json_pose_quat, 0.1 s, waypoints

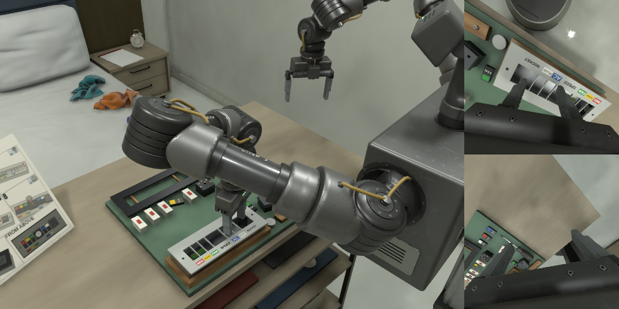R 510 -188 251, 0 0 -100, -62 -78 0, 110. L 402 237 90, 1 0 -100, -25 97 0, 57. Base. Camera -124 779 848, 57 -58 -59, -71 -70 0
{"right": {"position": [0.510, -0.188, 0.251], "rotation": [0.001, -0.944, 0.329, 0.001], "gripper": 0.110}, "left": {"position": [0.402, 0.237, 0.090], "rotation": [0.003, -0.125, 0.992, 0.000], "gripper": 0.057}, "base": [0.000, 0.000, 0.000]}

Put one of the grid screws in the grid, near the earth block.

{"right": {"position": [0.511, -0.189, 0.251], "rotation": [0.003, -0.945, 0.326, -0.001]}, "left": {"position": [0.382, 0.155, 0.088], "rotation": [0.001, -0.368, 0.930, 0.000]}, "base": [0.001, 0.000, 0.000]}
